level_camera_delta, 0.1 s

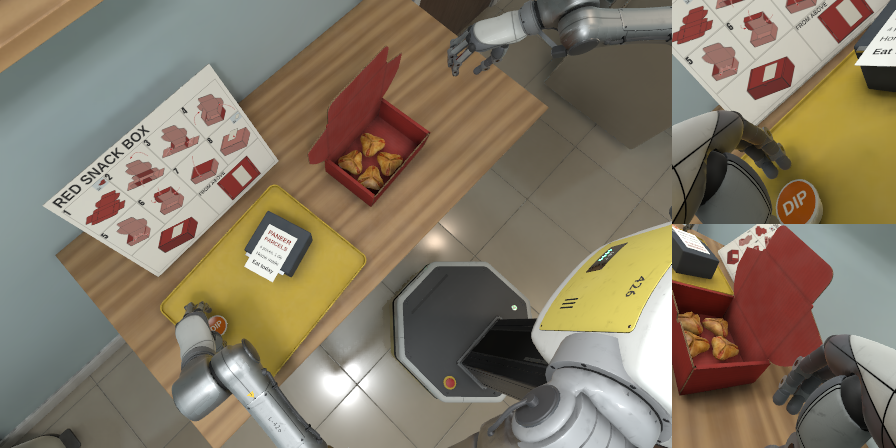R 311 768 579, -14 99 0, -99 -14 0, 38, tips 14 24 134, 25 77 135, 6 78 135, -12 79 131. L -276 890 -9, 1 100 1, 60 0 -80, 68, tips 12 -8 134, 26 -93 135, 7 -93 135, -11 -43 72. Base. Camera 939, 0 97 25, 100 0 0

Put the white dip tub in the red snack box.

R500500500500500500501t500500500i500500500m500500500r500500500 L501520499500500500501t500500500i500500500m500499500r499500499 B500500500
